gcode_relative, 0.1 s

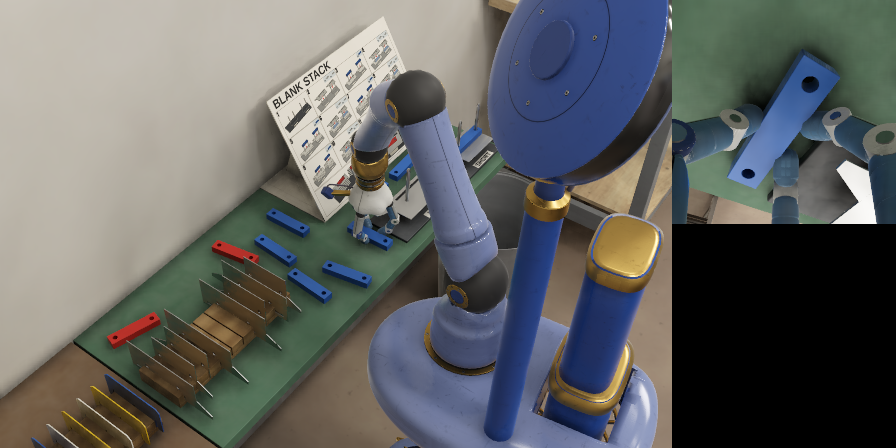R 366 -213 18, -1 -6 -100, -12 -99 6, 26, tips 0 -24 147, 15 12 145, -17 11 145. Base. Camera -226 1026 1379, 34 -63 -70, -88 -47 -1

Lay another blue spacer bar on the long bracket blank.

G91 G1 X0.0 Y0.0 Z0.0 A0.0 B0.0 C0.0 S2.0
M100 (thumb) 0.0 1.0 -1.1
M100 (index) 1.8 -0.3 0.8
M100 (middle) -1.9 0.0 0.7
